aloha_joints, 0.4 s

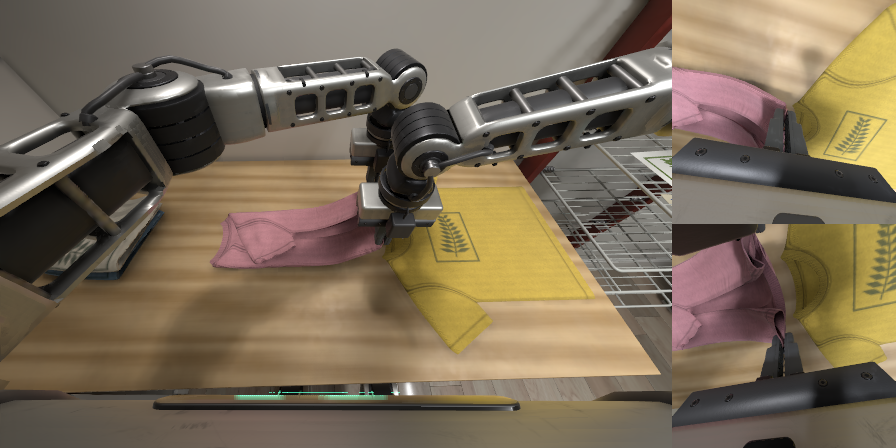R joints 99 33 -110 123 -96 71 -91, 345 -84 919, 7 4 -100, 2 -100 -4, 4. L joints 84 -6 -90 61 84 -90 -112, 472 -77 919, -1 4 -100, 2 -100 -4, 5. Torso joints 420. Base. Head 0 54. Camera 113 0 1283, 58 0 -81, 0 -100 0
[1.463, -0.106, -1.574, 1.060, 1.461, -1.567, -1.953, 0.04, 1.728, 0.576, -1.911, 2.151, -1.667, 1.243, -1.587, 0.04, 0.420, 0.000, 0.000, 0.000, 0.002, 0.949]

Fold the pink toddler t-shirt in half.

[1.501, -0.158, -1.507, 1.015, 1.483, -1.570, -1.951, 0.04, 1.826, 0.643, -1.895, 2.224, -1.620, 1.349, -1.591, 0.04, 0.420, 0.000, 0.000, 0.000, 0.002, 0.949]
